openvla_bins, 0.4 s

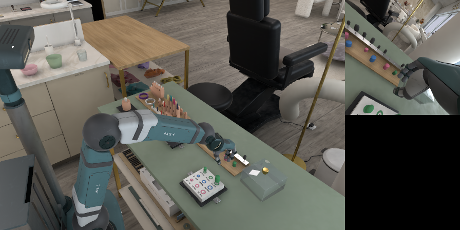R 208 183 1062, 5 80 60, 88 -32 36, 26, tips 15 26 125, 24 68 126, 6 67 125. Camera 870, -1 -81 -59

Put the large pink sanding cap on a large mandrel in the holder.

150 109 179 129 116 119 69 128 128 128 128 128 128 128 128 128
